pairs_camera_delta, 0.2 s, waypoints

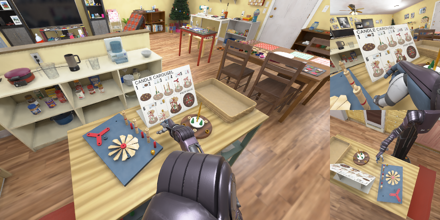R -25 95 715, -70 36 61, 29 -64 71, 31, tips 13 9 105, 13 68 105, 6 36 63, -8 34 55, -18 33 50. Base. Head -66 42. Camera 694, 0 -74 -67

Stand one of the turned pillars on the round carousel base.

position x=-22 y=+11 z=-2 rotation rx=+1.5 ry=-4.1 rz=+3.1 grip=-8 thumb thumb_x=+0 thumb_y=+5 thumb_z=+0 index index_x=+0 index_y=-5 index_z=+0 middle middle_x=+0 middle_y=+0 middle_z=-1 ring ring_x=+0 ring_y=+0 ring_z=-1 little little_x=-1 little_y=+1 little_z=+0 | base forward=+0 left=+0 turn_left=+0.0
